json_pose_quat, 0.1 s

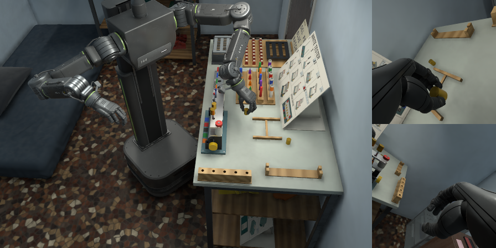R 440 -367 290, 31 14 -94, 85 40 34, 21, tips 13 22 105, 20 56 105, 6 57 105, -8 34 55, -18 32 50. L 596 154 122, 1 0 -100, -95 -31 -1, 13, tips 13 -26 105, 21 -51 106, 5 -52 105, -8 -35 49, -18 -34 44. Base. Camera 1329 -662 1190, -57 38 -72, 61 79 -7
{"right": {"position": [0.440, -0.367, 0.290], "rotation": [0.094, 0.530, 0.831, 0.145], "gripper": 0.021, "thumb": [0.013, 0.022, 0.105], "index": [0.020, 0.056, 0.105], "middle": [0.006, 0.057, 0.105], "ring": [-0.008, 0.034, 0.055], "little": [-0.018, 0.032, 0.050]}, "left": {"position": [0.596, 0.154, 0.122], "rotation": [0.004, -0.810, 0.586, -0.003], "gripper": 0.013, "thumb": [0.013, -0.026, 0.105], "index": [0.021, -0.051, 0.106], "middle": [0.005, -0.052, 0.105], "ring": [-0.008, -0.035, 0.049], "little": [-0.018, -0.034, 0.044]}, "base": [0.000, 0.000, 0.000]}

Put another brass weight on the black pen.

{"right": {"position": [0.440, -0.367, 0.291], "gripper": 0.022, "index": [0.019, 0.056, 0.106], "middle": [0.005, 0.057, 0.105], "ring": [-0.008, 0.034, 0.056], "little": [-0.018, 0.033, 0.049]}, "left": {"position": [0.571, 0.115, 0.176], "rotation": [0.000, -0.825, 0.565, 0.000], "gripper": 0.000, "thumb": [0.014, -0.035, 0.102], "index": [0.019, -0.045, 0.104], "middle": [0.005, -0.048, 0.104], "little": [-0.018, -0.035, 0.043]}}
